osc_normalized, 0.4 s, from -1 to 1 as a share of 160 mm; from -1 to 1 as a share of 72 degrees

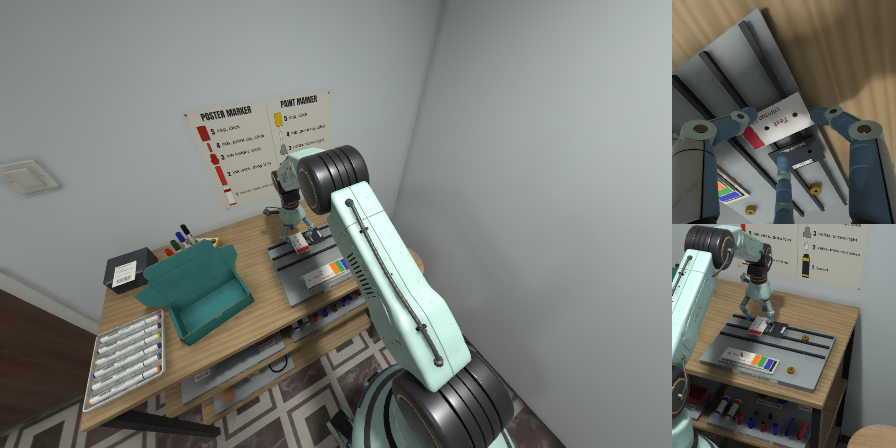R 598 -94 66, 0 0 -100, 37 -93 0, 68, tips 0 -42 147, 36 21 147, -36 21 147. Base. Camera 36 159 713, 55 -45 -70, -63 -78 0

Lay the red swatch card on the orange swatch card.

[0.010, -0.002, -0.059, -0.004, -0.001, -0.008, 0.03, 0.000, 0.000, 0.000, 0.000, 0.000, 0.000, 0.000, 0.000, 0.000, 0.000, 0.000, 0.000]
